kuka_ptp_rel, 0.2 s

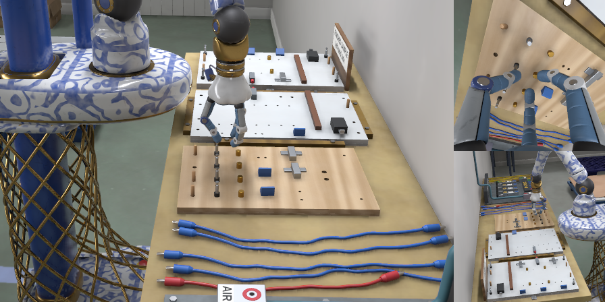R joints 26 27 -19 128 20 27 -60, 325 -238 87, 1 0 -100, 100 0 1, 30, tips 0 -23 147, 20 12 146, -19 12 146. Torso joints 587. Base. Camera 302 -1434 681, 1 88 -47, 100 0 2

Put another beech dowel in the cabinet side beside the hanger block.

PTP_REL {A1 7.34, A2 0.19, A3 0.26, A4 -0.40, A5 -0.24, A6 0.17, A7 -6.83}
GRIP(30.0)
